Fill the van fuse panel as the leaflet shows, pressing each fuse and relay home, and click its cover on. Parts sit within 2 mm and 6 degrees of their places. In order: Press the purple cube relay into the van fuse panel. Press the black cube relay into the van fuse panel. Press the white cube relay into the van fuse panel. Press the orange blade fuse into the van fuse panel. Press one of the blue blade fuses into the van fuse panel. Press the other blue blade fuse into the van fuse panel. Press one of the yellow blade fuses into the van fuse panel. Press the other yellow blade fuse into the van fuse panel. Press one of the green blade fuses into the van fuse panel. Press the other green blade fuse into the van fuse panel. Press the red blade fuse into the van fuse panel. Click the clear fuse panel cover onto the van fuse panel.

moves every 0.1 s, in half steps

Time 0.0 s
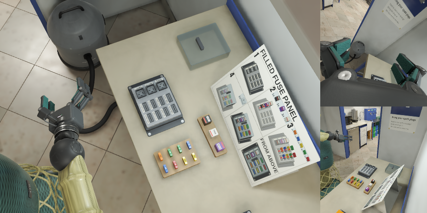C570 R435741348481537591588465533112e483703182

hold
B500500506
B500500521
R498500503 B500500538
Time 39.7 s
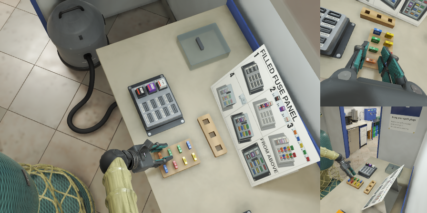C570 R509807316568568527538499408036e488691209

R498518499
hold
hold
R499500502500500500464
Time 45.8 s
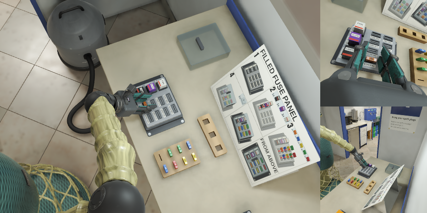C570 R495805363568568528538500408036e482687261

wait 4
R499500502
hold
R499500502
hold
hold
R500478500
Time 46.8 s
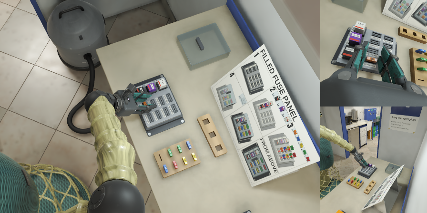C570 R495805364568568528538499408036e481687261

R501456496e482472474
R508452475
R516466448
R528484421
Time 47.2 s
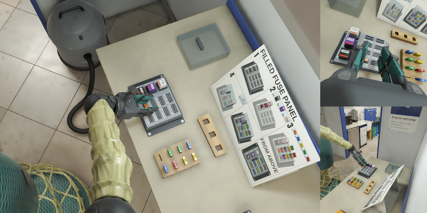C570 R497796356568568528538499408036e479681251

R532494404
R532498398
R532498398
R535500395
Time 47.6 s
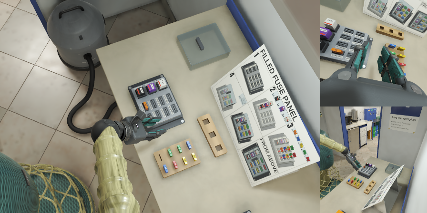C570 R504796334568568528539500408036e482681228

R535500395
R533500397e493512383
R532502401e489516387
R527516413
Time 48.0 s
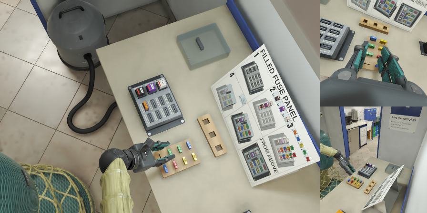C570 R511796312568568528539500408036e481685202

R523530430
R515536461
R503530487
R499518502
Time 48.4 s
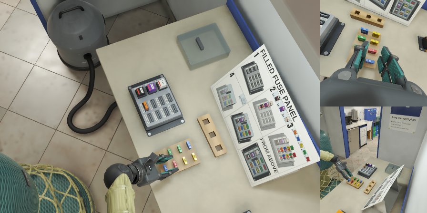C570 R514803304568568528538500408036e484691192

hold
hold
hold
hold
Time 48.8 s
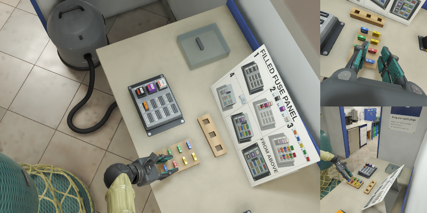C570 R514803304568568528538499408036e484691193

hold
R499498502
R500498503
hold
R500500500
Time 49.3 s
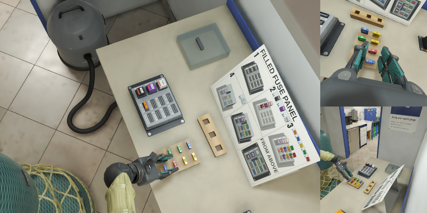C570 R514803305568568528538499408036e484691193

hold
hold
R500512500
R498524499
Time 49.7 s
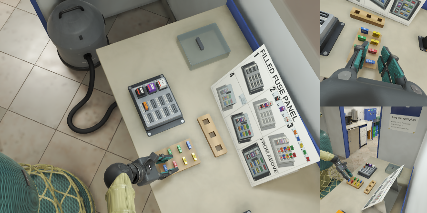C570 R514804304568568528538499408036e485692193

R498530499
R498526499
R499514502
R499504502
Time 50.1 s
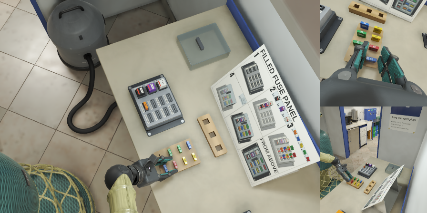C570 R514809304568568528538499408036e488695195

hold
R500500500500498500464
hold
hold
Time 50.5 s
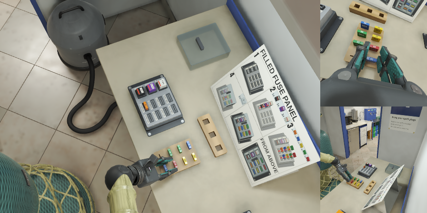C570 R514809304568568528539499408028e488695195

hold
hold
hold
R500478500
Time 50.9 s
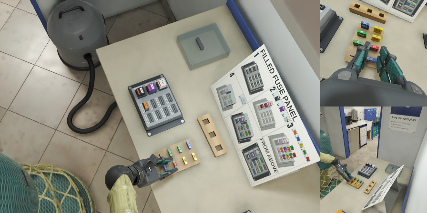C570 R514809304568568528539499408028e488695195

R499456502
R495440506
R494438519
R487448546
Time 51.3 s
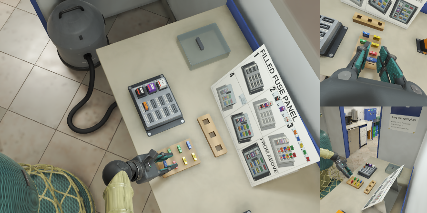C570 R513798306568568528539500408028e481688192

R478462571
R473480590
R472494597
R472500597e499480618
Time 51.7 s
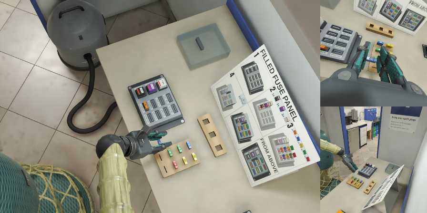C570 R507793326568568528538499408028e480681212

R472500597500500500500e496484612
R469500597
R472504594
R476516580
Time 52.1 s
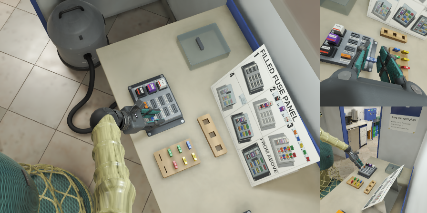C570 R502794347568568527538499408028e479679236

R482528561
R490532533
R495526512
R498514499
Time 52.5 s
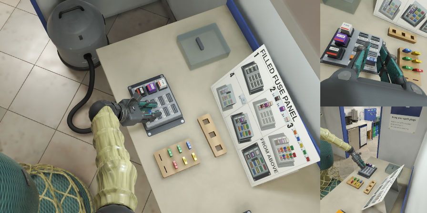C570 R500800353568568528538499408028e481682248

hold
hold
hold
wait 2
R500500497
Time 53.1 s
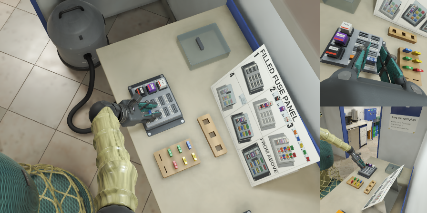C570 R500800353568568528539499408028e481683248

hold
hold
hold
hold
R500504500
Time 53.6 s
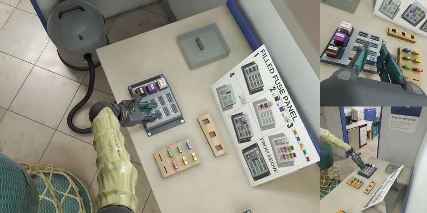C570 R500800353568568528539499408028e481683247

R498510499501500498500
R500518500
R500522500
R500516500
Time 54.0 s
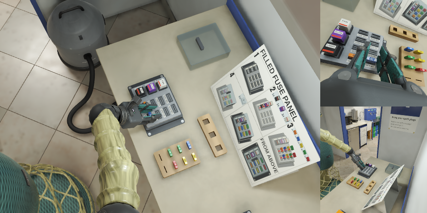C570 R500803353569567528539500408028e483684249

hold
R502504501
hold
R502506501
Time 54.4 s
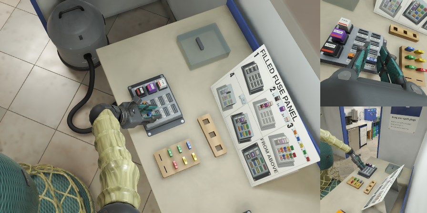C570 R500804353568567528539499408028e483685249

R502512501
R502520501
R506528502
R507532504
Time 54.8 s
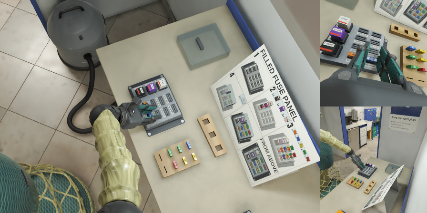C570 R500805353569567528539499408028e484686250

R509528502
hold
hold
R504514501
R500502500
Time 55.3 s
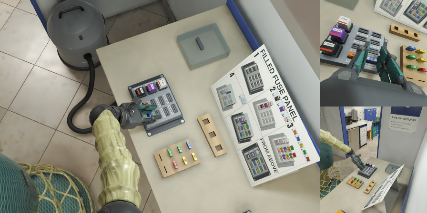C570 R500805353569567528539499408028e484686250

R500498500
hold
hold
R500498500500502500510
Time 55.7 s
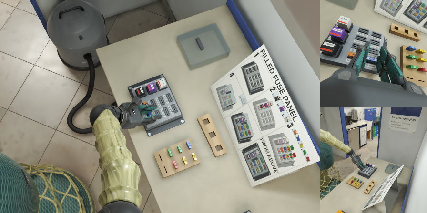C570 R500805353568567528539499408028e484686250

R500498500500502500508
hold
hold
hold
hold
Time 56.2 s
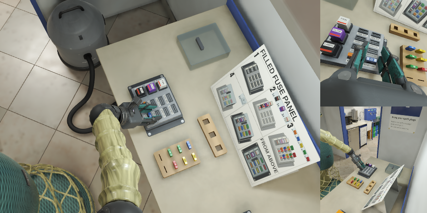C570 R500805353569567528538499407036e484686250

R498478499
R503456497e480472475
R517452486
R536466473
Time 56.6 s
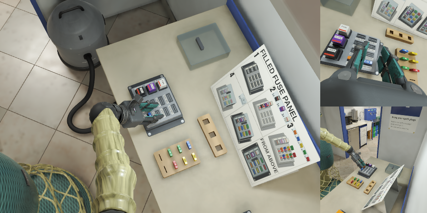C570 R502797351569567528538499407036e481682245

R562484456
R577494445
R581498443501498498500
R581500443
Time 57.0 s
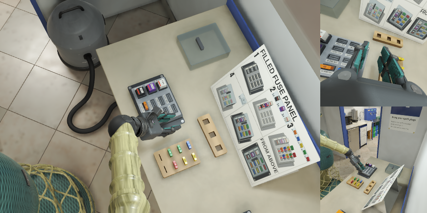C570 R518795339569567528539500408036e484684229

R579502441
R578504443
R564518453
R546532465e517524475
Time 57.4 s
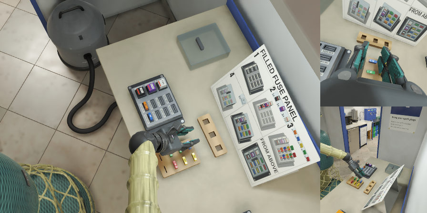C570 R534798327568567528539500408036e488689214

R524536481
R507526495
R500516500
R499506502
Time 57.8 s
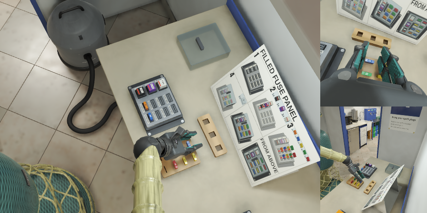C570 R536803326569567528539499408036e491692213

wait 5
R499500502
hold
hold
hold
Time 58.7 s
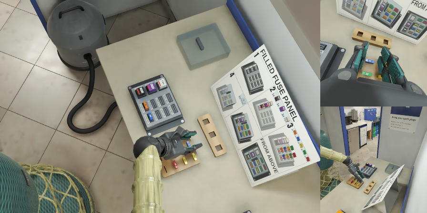C570 R536803326569567528539499408036e491692214

R499510502500500497500
R499520502
R499526502
R499526502
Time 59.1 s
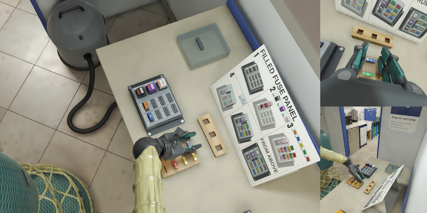C570 R535808326569566528539499408036e492695215

R499516502
hold
hold
R498498499500500500464
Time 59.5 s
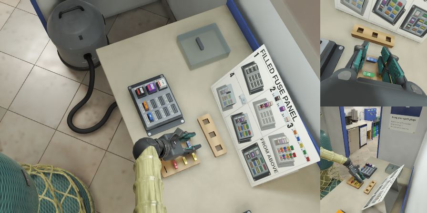C570 R535809327570566528539499408036e494696216

R500500500
hold
hold
hold
hold
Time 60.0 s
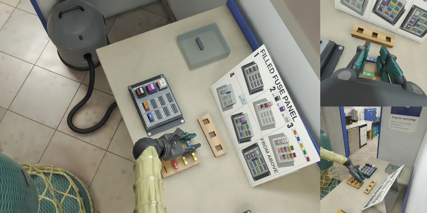C570 R535809326570566528539499408028e494696216

R500478500
R499456502
R492440506
R486438517
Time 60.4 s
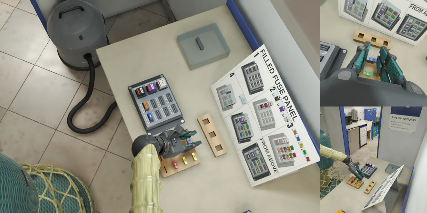C570 R534799327570566528539499408028e490691214

R469448539
R452464562
R440482575e481472581
R437494580
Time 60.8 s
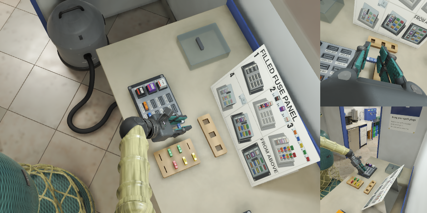C570 R524793341570566528538499408028e485684225

R434500580
R435502579
R435502579
R436502577
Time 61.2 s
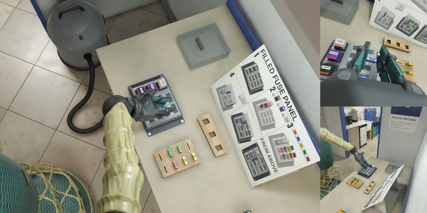C570 R510793358570566528538499408028e481682244

R446514567
R459528551
R477532530
R492528509
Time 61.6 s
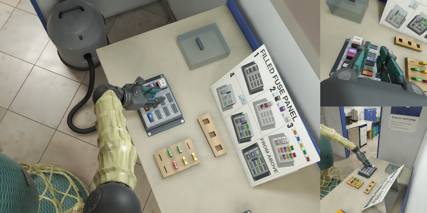C570 R503799368570566528538499408028e480684259

R498516499
hold
hold
R501500498
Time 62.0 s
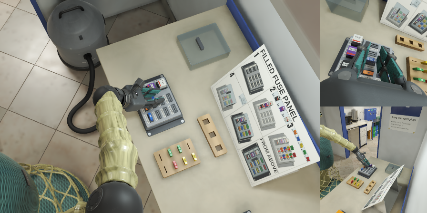C570 R502800367570566528539499408028e481685260

R501500498
hold
hold
R500500500
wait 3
R498502499
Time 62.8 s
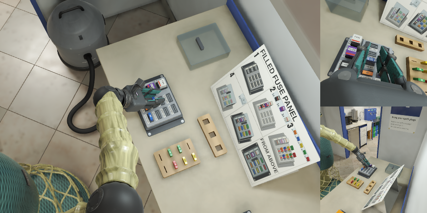C570 R503800367570566528539499408028e481685259

R497508497
R498516499e499504510
R500520500
R500514500
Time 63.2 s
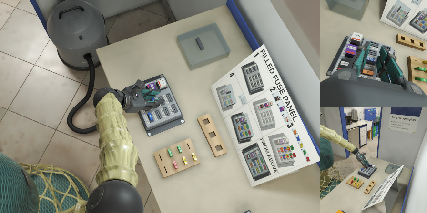C570 R502802367570566529539499408028e481686261

hold
hold
R502514501
R503522500
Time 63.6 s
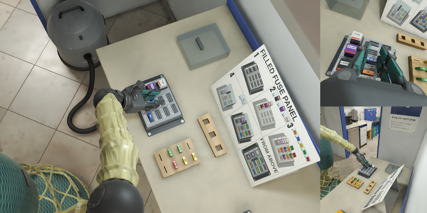C570 R502803367570566529539499408028e481687261

R504528501
R507532501
R509530502
hold
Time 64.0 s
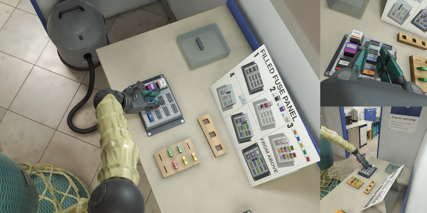C570 R502805367570565529539500408028e482688262

R507526501499502502500
hold
R507524501
R503512500
R501500498
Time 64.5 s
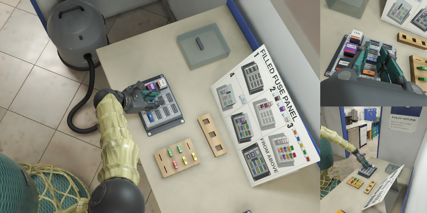C570 R503805367570566529538500408028e482688262

R498498499
R498496499
hold
hold
R498498499500500500510
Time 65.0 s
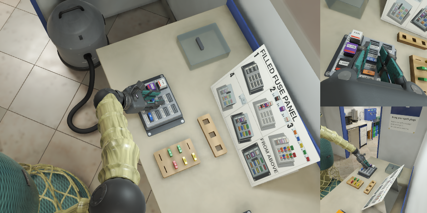C570 R503805367570566529538500408028e482688262

R498498499500500500508
hold
hold
hold
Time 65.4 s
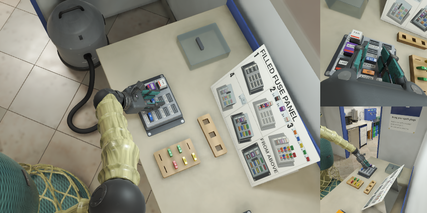C570 R502805367570566529538500408036e482687262

R499498502
hold
R500500500
hold
R500488500
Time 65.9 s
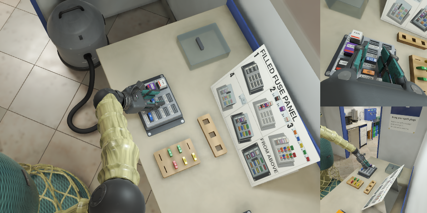C570 R502804367570566528538500408036e482687262

R500466500
R506454487
R518460463
R535474438499500502500
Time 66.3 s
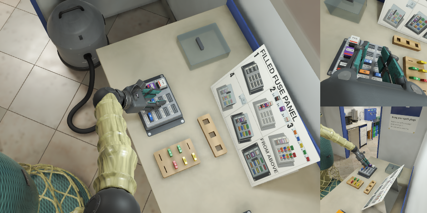C570 R504796363570566528538500408036e480683254

R545490417e510490411
R548496407
R550498405
R552500402
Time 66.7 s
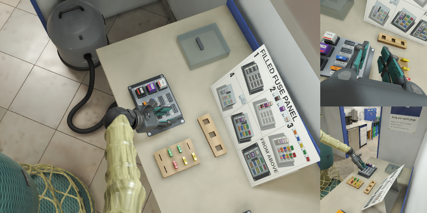C570 R514795344569566528538500408036e483683233

R552500402499500502500
R551500404
R551500404
R546510413499500502500
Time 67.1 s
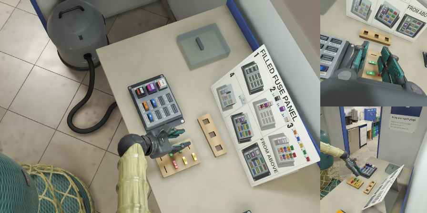C570 R526795323568567528539499408036e484686209

R538526428e505524430
R526536451
R511536481
R501524496
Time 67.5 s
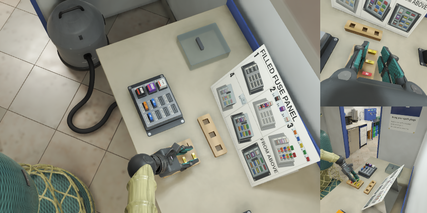C570 R532802312568568529539500408036e486692198

R500510500
hold
hold
R499500502
hold
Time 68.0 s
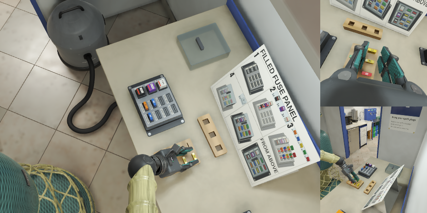C570 R532803311568568528539499408036e487692199

R497500503
R497500503
hold
hold
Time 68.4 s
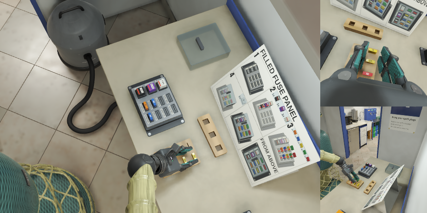C570 R531803312568568528539499408036e487692199

hold
R500512500
R500524500
R500528500
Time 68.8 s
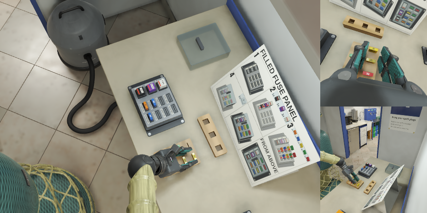C570 R531806312568568528539499408036e489694200

R500524500501500498500
R498516499
hold
hold
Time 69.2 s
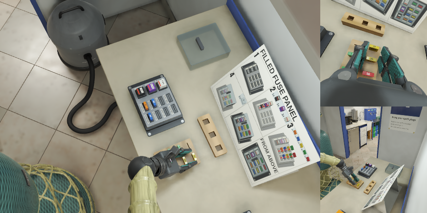C570 R531809311568567528539500408036e491696200

R499498502500500500464
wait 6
R500500500
hold
R501500498
